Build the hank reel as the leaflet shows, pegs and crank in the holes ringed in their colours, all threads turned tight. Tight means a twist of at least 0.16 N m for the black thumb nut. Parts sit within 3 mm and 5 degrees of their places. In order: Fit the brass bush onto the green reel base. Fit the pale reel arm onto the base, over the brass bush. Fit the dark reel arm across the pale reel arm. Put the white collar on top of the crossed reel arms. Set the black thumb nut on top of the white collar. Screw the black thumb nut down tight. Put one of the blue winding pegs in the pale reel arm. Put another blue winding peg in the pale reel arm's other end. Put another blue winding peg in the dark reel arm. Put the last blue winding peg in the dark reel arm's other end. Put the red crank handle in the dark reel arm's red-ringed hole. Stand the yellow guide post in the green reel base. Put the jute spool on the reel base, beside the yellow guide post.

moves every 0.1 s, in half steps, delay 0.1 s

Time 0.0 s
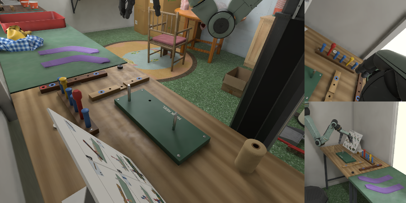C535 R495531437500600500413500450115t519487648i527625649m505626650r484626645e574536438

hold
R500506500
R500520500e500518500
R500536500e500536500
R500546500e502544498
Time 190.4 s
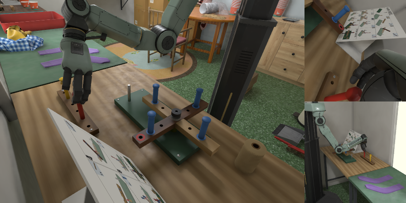C535 R446580367473595484543497410044t520525649i531588650m508588650r487549580e516555437

Rt500503500i500499500m500498500
Rt500506500i500496500m500495500
Rm500495500
Rt500505500i500496500m500495500
Rt500505500i500496500m500495500
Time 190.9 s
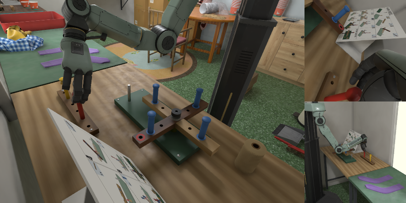C535 R446580367473595484543497410035t520529649i531584650m508583650r487549580e516555437

Ri500496500m500495500
Rt500505500i500496500m500495500
Rt499504500i500496500m500495500
Rt499505500i500496501m500495500
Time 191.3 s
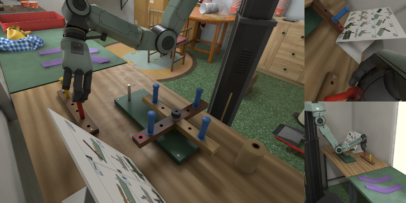C535 R446580367473595484543497410025t520534649i531580650m508578650r487549580e516555437

Rt500499499i500496500m500500499
Rt500499499i500495500m500501499
Rt500505499i500498500m500497499
Rt500510498i499498499m500495499r500500499
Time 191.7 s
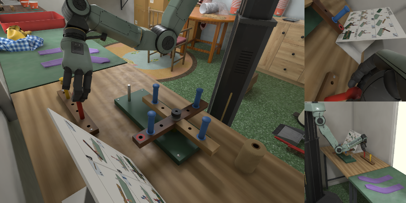C535 R446580367473595484543497410023t520534649i531575650m508577650r487549580e516555437

Rr500500496
R500498500t501510498i499497499m500495499
R500484500r500500496
R502470498r500500497
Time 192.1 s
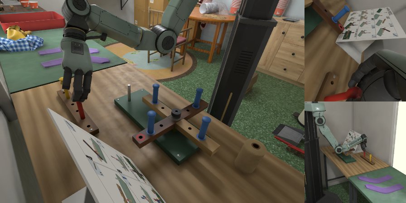C535 R446580367473595484543497410021t519536649i531576650m508576650r487549576e516555437

R514464491i500496499m499494498r500500497
R530466482r500500497
R551464469500496498500r500501497
R568462456500494498500
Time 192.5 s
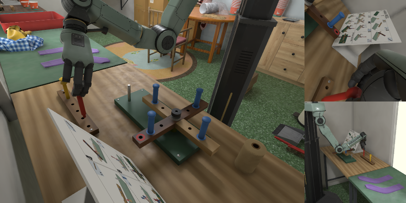C535 R451572364473595484543497410021t520536649i531576650m508576651r487549572e516555435

R577464452500494498500t500509498r500501497
R579468451500492498500i499496499
R579468451500490498500t500510497m500494497r500501498
R579470451501490496500t500512497i499495498m500493497r500502498
